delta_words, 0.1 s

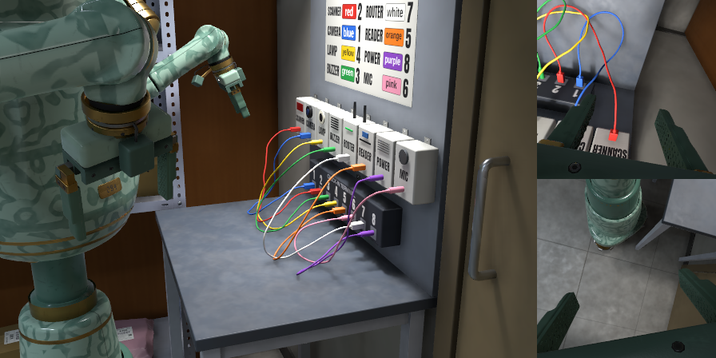R -177 229 627, -12 93 34, 72 -16 68, 110. L -80 285 1565, 36 93 10, -28 0 96, 66. Base. Camera 1394, 0 30 95, 100 2 0

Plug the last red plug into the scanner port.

R right 1 tipaway 0 L left 10 up 2 near 3 tipaway 0 B500500500
